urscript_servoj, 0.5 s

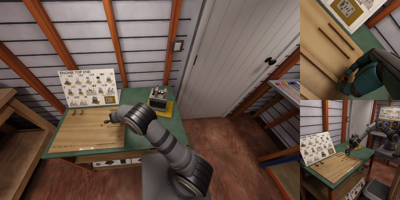R joints -50 52 -3 90 -65 27 106, 463 341 22, -1 0 -100, 100 -1 -1, 13, tips 12 22 105, 12 57 106, 6 37 63. Torso joints 578. Base. Camera 17 155 746, 65 -4 -76, -6 -100 0
servoj([-0.8765, 0.9008, -0.0545, 1.5790, -1.1297, 0.4781, 1.8506])
rq_move(215)
set_thumb([0.012, 0.022, 0.105])
set_index([0.012, 0.057, 0.106])
set_middle([0.006, 0.037, 0.063])
set_torso([0.578])
set_base([0.000, 0.000, 0.0000])

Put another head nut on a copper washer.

servoj([-0.8762, 0.8988, -0.0542, 1.5808, -1.1293, 0.4781, 1.8500])
rq_move(255)
set_thumb([0.013, 0.029, 0.104])
set_index([0.014, 0.046, 0.106])
set_middle([0.005, 0.037, 0.063])
